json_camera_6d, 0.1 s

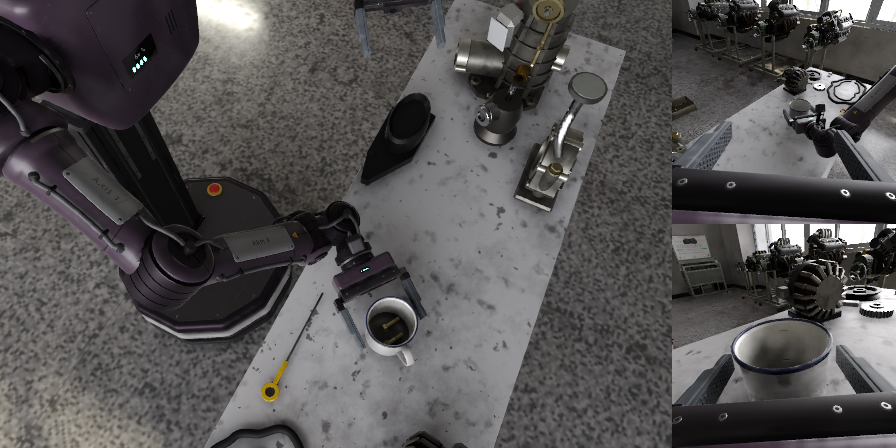R 95 179 915, 44 86 -24, -89 40 -21, 110. L 109 -290 851, 13 98 -12, -99 13 -4, 110. Camera 1747, 1 -44 -90
{"right": {"position": [0.095, 0.179, 0.915], "rotation": [0.081, -0.310, -0.947, -0.893, 0.399, -0.207], "gripper": 0.110}, "left": {"position": [0.109, -0.290, 0.851], "rotation": [0.024, -0.124, -0.992, -0.991, 0.131, -0.041], "gripper": 0.110}}

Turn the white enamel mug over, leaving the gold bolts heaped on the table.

{"right": {"position": [0.095, 0.182, 0.916], "rotation": [0.079, -0.312, -0.947, -0.893, 0.401, -0.206], "gripper": 0.070}, "left": {"position": [0.109, -0.290, 0.851], "rotation": [0.023, -0.124, -0.992, -0.991, 0.131, -0.039], "gripper": 0.110}}
